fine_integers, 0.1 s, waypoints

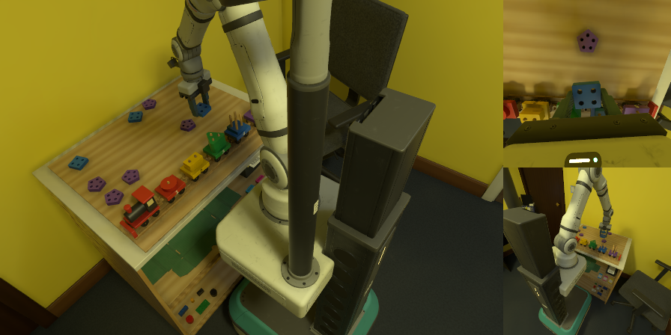R 501 -111 900, 0 1 -100, 13 -99 -1, 49. Base. Camera -268 459 1620, 47 -48 -74, -77 -63 -9
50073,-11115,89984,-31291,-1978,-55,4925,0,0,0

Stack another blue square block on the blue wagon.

45014,-13515,90913,-31389,-1001,6,3973,2,-1,-2
